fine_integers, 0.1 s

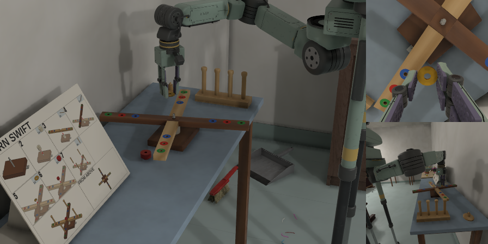R 696 124 132, 0 0 -100, 65 76 0, 30. Base. Camera -57 1764 898, 36 -82 -44, -92 -39 -1
69613,12361,13247,10826,29489,8,2953,0,0,0

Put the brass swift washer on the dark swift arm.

67679,16493,12896,8419,30255,-6,68,-8,-23,-1
